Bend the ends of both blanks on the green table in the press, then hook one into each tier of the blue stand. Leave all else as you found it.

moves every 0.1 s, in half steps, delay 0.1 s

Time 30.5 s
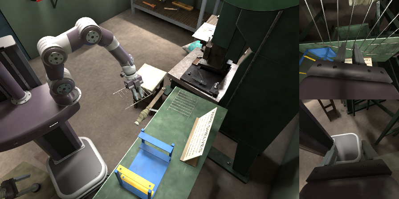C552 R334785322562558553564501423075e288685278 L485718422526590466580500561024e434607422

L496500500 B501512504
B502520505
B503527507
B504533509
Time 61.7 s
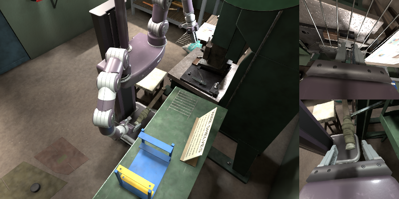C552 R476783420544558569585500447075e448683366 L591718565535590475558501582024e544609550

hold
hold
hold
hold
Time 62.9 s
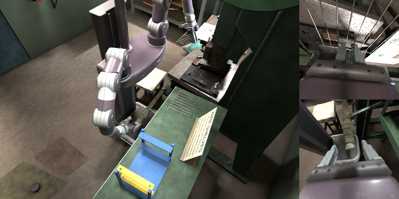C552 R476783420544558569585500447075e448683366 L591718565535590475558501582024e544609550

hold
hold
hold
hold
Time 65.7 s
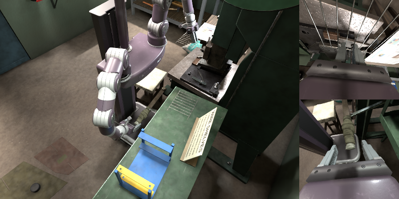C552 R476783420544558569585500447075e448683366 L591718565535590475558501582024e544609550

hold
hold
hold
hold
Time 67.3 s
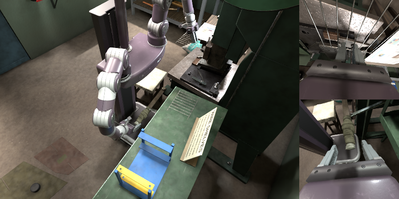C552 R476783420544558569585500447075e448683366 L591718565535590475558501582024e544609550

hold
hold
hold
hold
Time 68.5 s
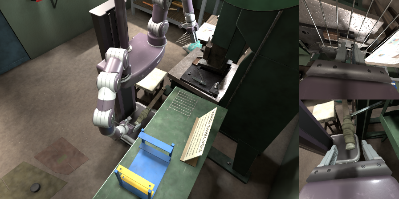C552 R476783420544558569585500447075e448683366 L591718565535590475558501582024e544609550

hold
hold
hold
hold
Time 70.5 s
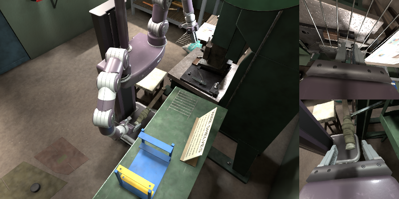C552 R476783420544558569585500447075e448683366 L591718565535590475558501582024e544609550

hold
hold
hold
hold
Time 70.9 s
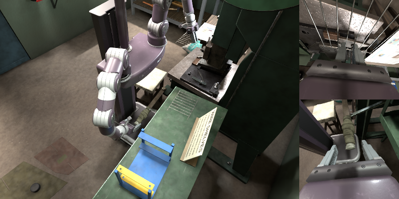C552 R476783420544558569585500447075e448683366 L591718565535590475558501582024e544609550

hold
hold
hold
hold
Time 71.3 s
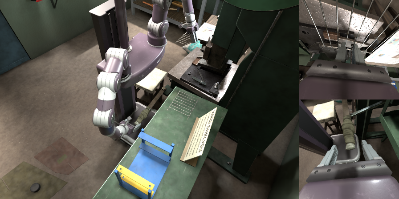C552 R476783420544558569585500447075e448683366 L591718565535590475558501582024e544609550

hold
B500499499
B498494497
L499498497 B496484493
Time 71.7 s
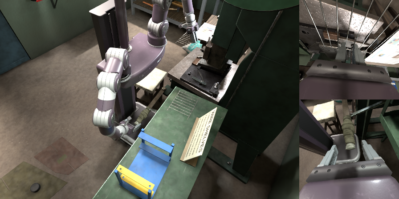C552 R476783420544558569585500447075e447683366 L591718565535590475558501582024e544609549

B494474489
B492464484
B489456480
B487448477
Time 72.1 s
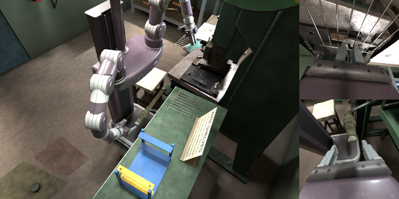C552 R464783412546558567583500443075e431683357 L584718552533590474561501579024e535609536

L498498501 B485442474
B483437472
B483435470
B483433470
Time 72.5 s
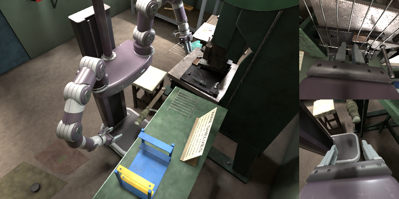C552 R439783396551558564578500437075e400683344 L569718527531590471567501574024e519609514

B482433470
B482434470
B484437471
B485441473
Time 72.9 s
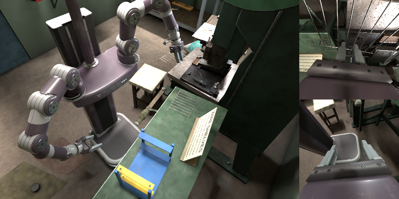C552 R408783381557557559572500430075e365683333 L550718499529590469573500568024e499609491

B486447476
B488454479
B491463483
B493472487
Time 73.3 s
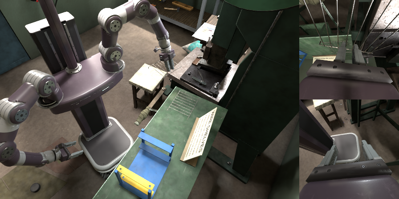C552 R384783371561557555567500426075e340683327 L533718480527590467578500563024e483609477

B495481492
B498491496
hold
hold
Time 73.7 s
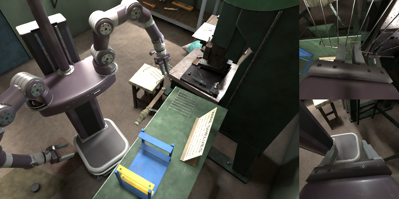C552 R376783369562557553565500424075e334683326 L528718474526590466579500561024e479609473

hold
hold
hold
hold
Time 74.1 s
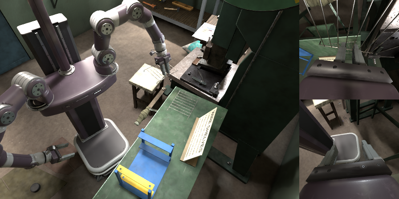C552 R377783369562558553565500424075e334683326 L528718474526590466579501561024e479609473

hold
hold
hold
hold
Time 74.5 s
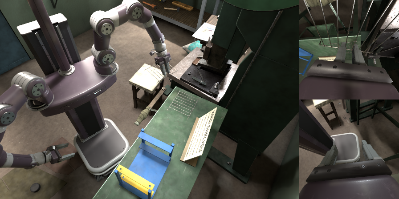C552 R377783369562558553565500424075e334683326 L529718474526590466579501561024e479609473

hold
hold
hold
hold
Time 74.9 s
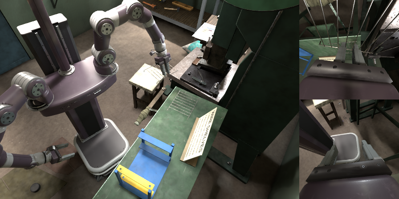C552 R377783369562558553565500424075e334683326 L529718474526590466579501561024e479609473

hold
hold
hold
hold
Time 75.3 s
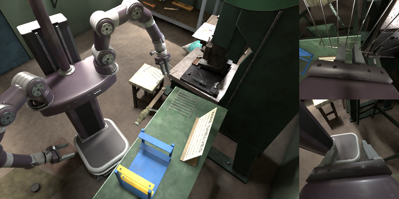C552 R377783369562558553565500424075e334683326 L529718474526590466579501561024e479609473

hold
hold
hold
hold
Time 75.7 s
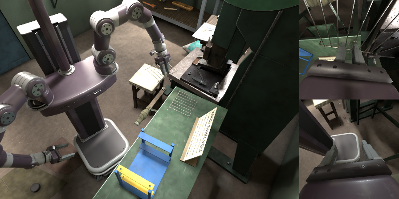C552 R377783369562558553565500424075e334683326 L529718474526590466579501561024e479609473

hold
hold
hold
hold
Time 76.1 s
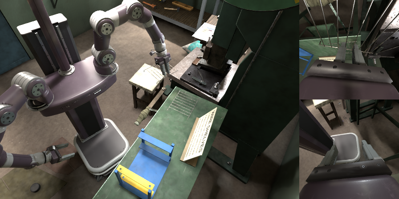C552 R377783369562558553565500424075e334683326 L529718474526590466579501561024e479609473

hold
hold
L500506456500496500500
L503512412498492500500
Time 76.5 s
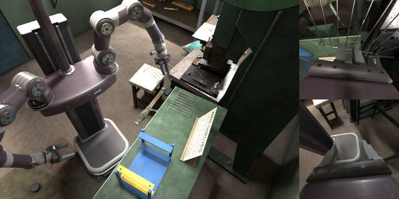C552 R377783369562558553565500424075e334683326 L529718473526590466579501562024e480609471

L501514390498490500500
L501514390498490502500
L501512392498492502500
L503512392496492500500
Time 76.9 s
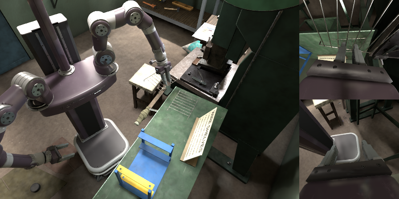C552 R377783369562558553565500424075e334683326 L529722451527591468574502567024e480610459

L503510390496490500500
L501508390496490500500
L501504390498490500500
L501502390496490502500
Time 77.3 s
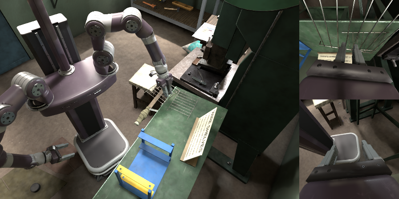C552 R377783369562558553565500424075e334683326 L530725431529591469570503572024e480611449

L501504390496490502500
L503508390496490500500
L503514392496488500500
L501520394496486502500
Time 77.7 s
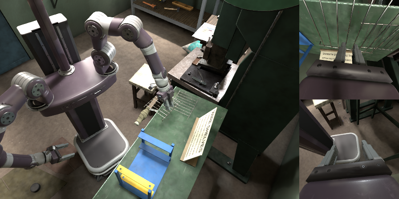C552 R377783369562558553565500424075e334683326 L531727405530590470563504578024e480615433

L501528396496486502500
L503538404496486502500
L501550438496490500500
L498558478
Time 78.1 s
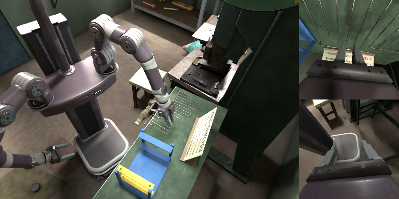C552 R377783369562558553565500424075e334683326 L532734385532591472554507584024e482625421

L498546498
L500528504
L500520502
L498516500
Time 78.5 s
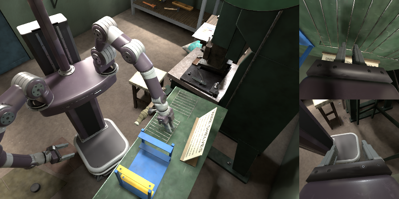C552 R377783369562558553565500424075e334683326 L532743384533590471554507584024e482633421

L498508500
hold
hold
hold
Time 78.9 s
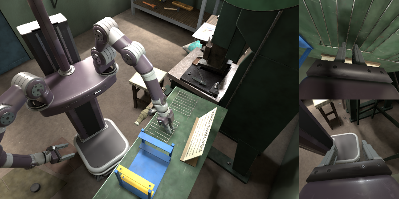C552 R377783369562558553565500424075e334683326 L532745384533590472554507584024e482634421

hold
L500500500500500500511
hold
hold
